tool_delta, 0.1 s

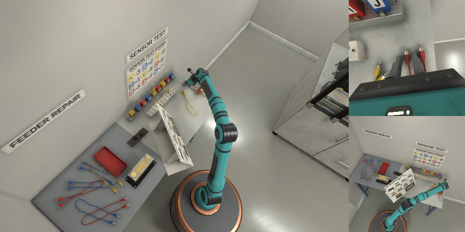R 291 1323 1131, -42 88 24, 50 0 86, 27. Camera 1339, 13 85 51, 99 -15 0

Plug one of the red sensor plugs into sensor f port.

R499500502
